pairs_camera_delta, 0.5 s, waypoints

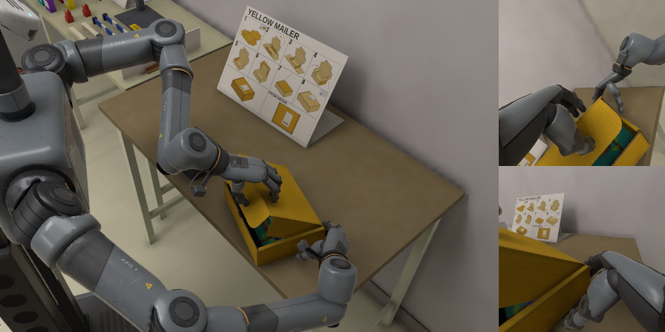R 159 191 1170, -42 18 89, 68 -59 44, 84, tips 17 -3 124, 28 97 124, 6 97 125, -17 96 121. L 23 76 1103, 25 66 71, -96 26 10, 50, tips 16 -13 124, 27 -80 125, 6 -80 124, -16 -80 121. Base. Camera 1833, 0 -69 -72

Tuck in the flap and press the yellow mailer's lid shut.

R: position x=+0 y=+0 z=+0 rotation rx=+0.0 ry=-0.1 rz=-0.1 grip=-2 thumb thumb_x=+0 thumb_y=+0 thumb_z=+0 index index_x=+0 index_y=-4 index_z=+1 middle middle_x=+0 middle_y=+0 middle_z=+0 ring ring_x=+0 ring_y=+0 ring_z=+0 | L: position x=+15 y=+25 z=+34 rotation rx=+1.0 ry=+6.3 rz=-6.1 grip=-13 thumb thumb_x=+1 thumb_y=-3 thumb_z=+0 index index_x=+0 index_y=+0 index_z=+0 ring ring_x=+0 ring_y=+0 ring_z=+0 | base forward=+0 left=+0 turn_left=+0.0
